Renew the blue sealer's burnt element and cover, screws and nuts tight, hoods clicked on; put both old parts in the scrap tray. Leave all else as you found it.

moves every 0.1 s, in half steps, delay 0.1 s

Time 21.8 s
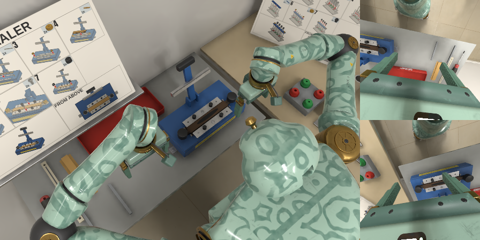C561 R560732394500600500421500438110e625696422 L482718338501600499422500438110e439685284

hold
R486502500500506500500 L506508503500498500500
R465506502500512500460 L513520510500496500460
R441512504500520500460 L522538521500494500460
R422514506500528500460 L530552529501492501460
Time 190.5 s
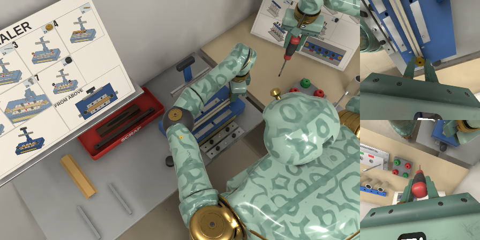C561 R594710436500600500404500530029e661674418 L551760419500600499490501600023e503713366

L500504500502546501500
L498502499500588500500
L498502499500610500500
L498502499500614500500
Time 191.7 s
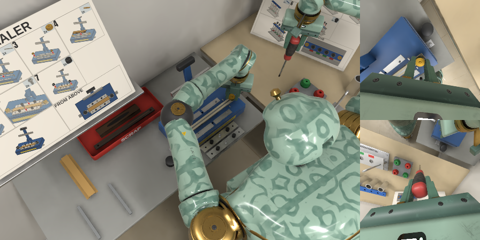C561 R594710436500600500404500530029e661674418 L551761419501600500596499471022e502703366

L500502500502614501500
L500502500502614501500
L500502500502614501500
L500502500502616501500
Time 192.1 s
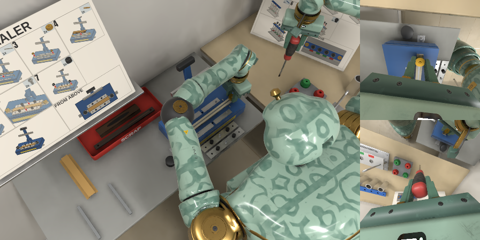C561 R594710436500600500404500530029e661674418 L551761419501600500544499410022e502699366

L501502498502616501500
L501502498500614503500e506494499
L501502498500614503500
L501502498500614500500
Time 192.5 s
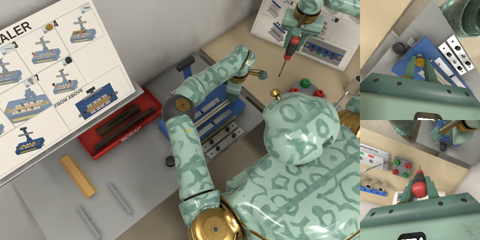C561 R594710436500600500404500530029e661674418 L551761419500600500463500407022e503697366

L501502498500614500500
L501502498500608500500
L501502498500570500500
L501502498500528500500
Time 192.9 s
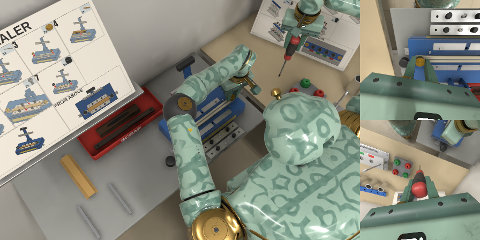C561 R594710436500600500404500530029e661674418 L551761419501600500407500462022e504695366

hold
hold
L501502498500500500510
hold
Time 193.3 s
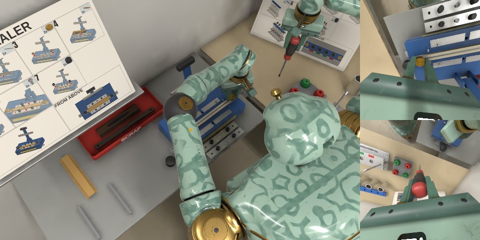C561 R594710436500600500404500530029e661674418 L551761419501600500404500474022e504695366

hold
hold
L498498499500492500500
L498498499500450500500
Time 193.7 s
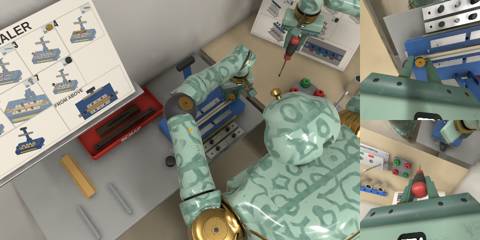C561 R594710436500600500404500530029e661674418 L551762419501600499403500474032e504695366

L501498498500404500500
L501498498500380500500e496514502
L501498498500376500500
L498498499500376500500
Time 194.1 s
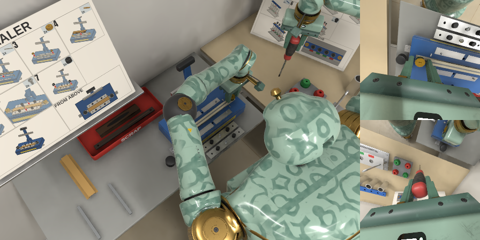C561 R594710436500600500404500530029e661674418 L551762419500600499433500426032e504696366

L500498500500376500500
L501500498500376500500
L501500498500376500500e496516499
L498500499500376500500
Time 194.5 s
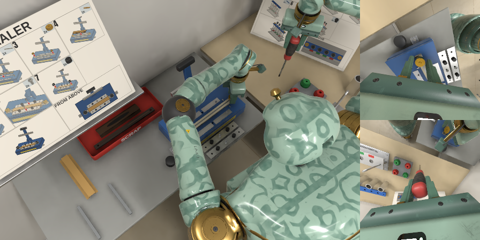C561 R594710436500600500404500530029e661674418 L551761419500600499516499401032e503698366

L498498499500376500500
L501500498500376500500
L501498498502376501500e497522500
L500500500502376501500
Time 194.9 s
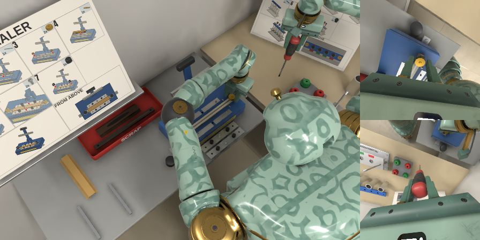C561 R594710436500600500404500530029e661674418 L551761419501600499587499451032e503701366

L498500499500378500500
L500500500500378500500
L501498498500376500500
L501500498500376500500
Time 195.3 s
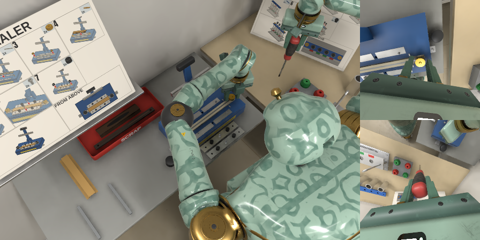C561 R594710436500600500404500530029e661674418 L551761419500600500593500538032e502706366

L500500497500376500500
L500500497500376500500e502526501
L501498498500376500500
L500498500500376500500
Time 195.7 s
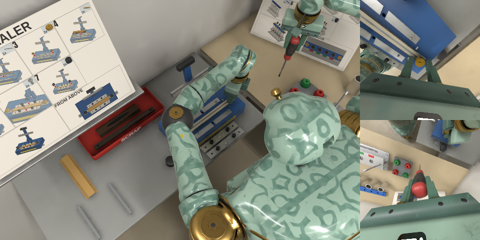C561 R594710436500600500404500530029e661674418 L551762419500600500528500596032e502710366

L500498500500376500500e503512500
L500500497500376500500
L501500498500384500500
L501500498500426500500
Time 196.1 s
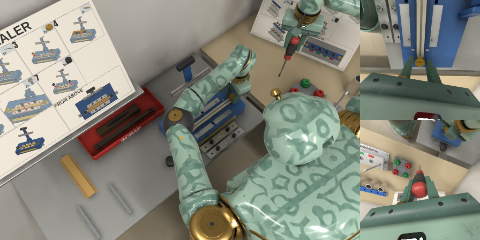C561 R594710436500600500404500530029e661674418 L551761419500600500442500582032e503714366

hold
L500498497500496500500
hold
hold
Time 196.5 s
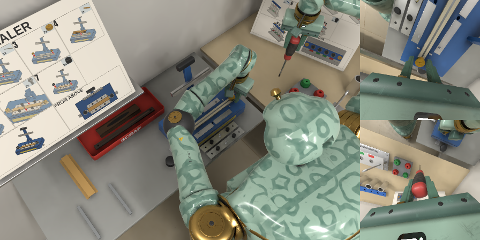C561 R594710436500600500404500530029e661674418 L551761419500600500419500558032e503716366

L500500500500502500468
hold
hold
hold
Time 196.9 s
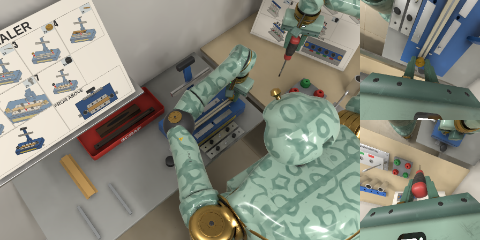C561 R594710436500600500404500530029e661674418 L551762419500600500419500559022e503715366

L500500500500508500500
L500500500500550500500
L500500500500596500500
L500500500500618500500
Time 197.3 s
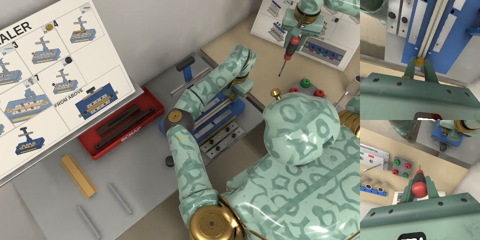C561 R594710436500600500404500530029e661674418 L551762419500600500435500576022e503715366

L500500500500622500500
L501500498500624500500
L501500498502624501500
L501500498502624501500
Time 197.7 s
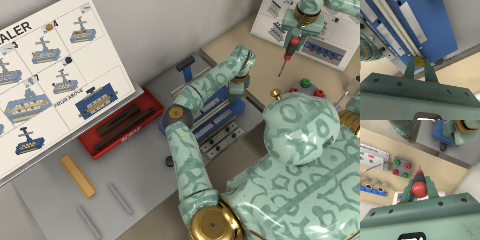C561 R594710436500600500404500530029e661674418 L551762419500600500518500598022e502709366

L501500498500624500500e500486500
L501500498500624500500
L501500498500624500500
L501500498500624500500
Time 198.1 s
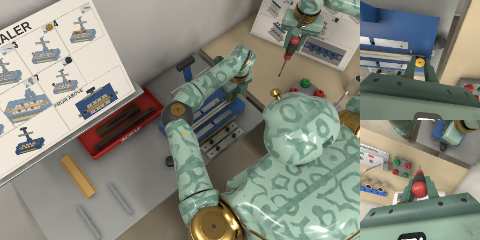C561 R594710436500600500404500530029e661674418 L551762419500600500588500547022e502705366

L500500497502624501500
L500500497500624500500
L500500497500624500500
L500500497500624500500
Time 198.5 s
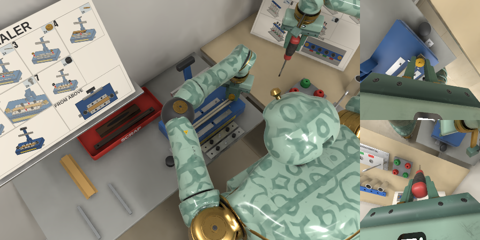C561 R594710436500600500404500530029e661674418 L551762419500600500592500460022e502701366

L500500497500624500500e501490498
L500500497500622500500
L500500497500624500500
L498500499500624500500
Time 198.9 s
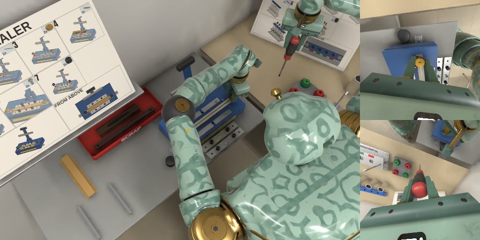C561 R594710436500600500404500530029e661674418 L551762419501600500526499403022e503698366

L498500499502624501500
L498500499502624501500e502496501
L498500499502624501500
L498500499500624500500
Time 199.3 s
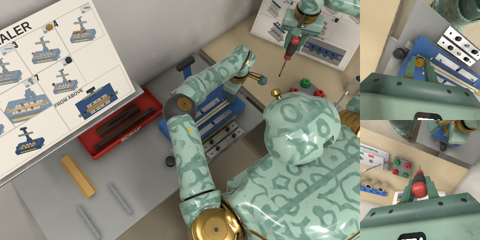C561 R594710436500600500404500530029e661674418 L551762419501600499440500420022e504696366

L500500500500614500500
L500500500502574501500
hold
hold
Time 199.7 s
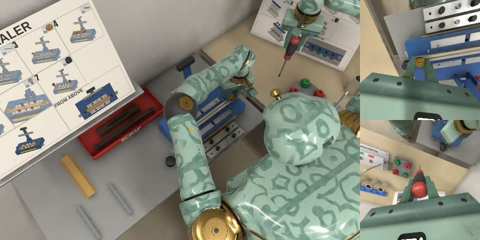C561 R594710436500600500404500530029e661674418 L551762419500600499404500473022e504694366

L500500500500500500500
hold
hold
L500500500500500500510
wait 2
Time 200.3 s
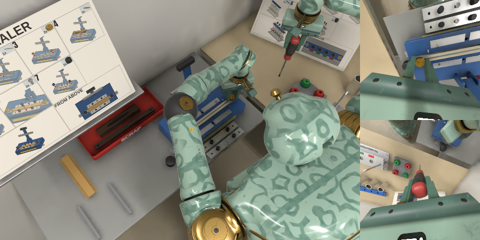C561 R594710436500600500404500530029e661674418 L551762419500600499404500474032e504694366

hold
L500498497500492500500
L501498498500450500500
L500498500500404500500
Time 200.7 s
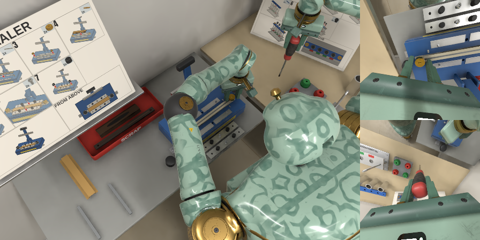C561 R594710436500600500404500530029e661674418 L551762419500600499405500468032e504694366

L501500498500382500500
L500500497500376500500
L498498499500376500500e493514499
L500498500500376500500
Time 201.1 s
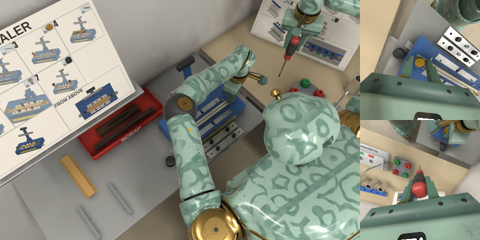C561 R594710436500600500404500530029e661674418 L551762419500600499461499408032e504695366

L500500500500376500500
L501500498502376501500
L500498497500376500500
L500498497500376500500
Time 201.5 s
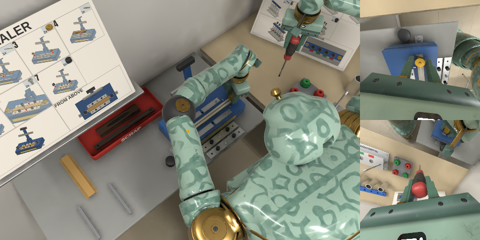C561 R594710436500600500404500530029e661674418 L551762419500600500548500412032e503698366

L500500500500376500500e496518499
L500500500500376500500
L500500500500376500500
L498498499500376500500
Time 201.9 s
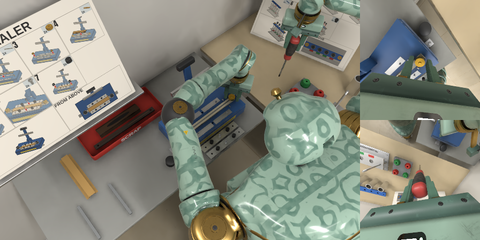C561 R594710436500600500404500530029e661674418 L551762419501600499599499483032e502701366

L501498498500378500500e497522500
L501500498500376500500
L501500498500376500500
L498498499500376500500
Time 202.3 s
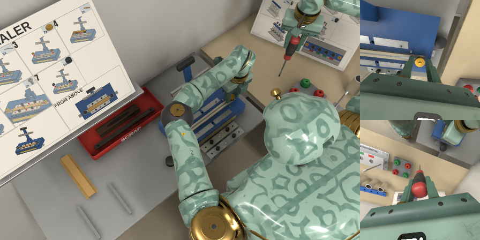C561 R594710436500600500404500530029e661674418 L551762419501600500575500567032e502705366

L498500499500376500500
L501500498500376500500
L501500498499378502500
L501498498500378500500e506526502
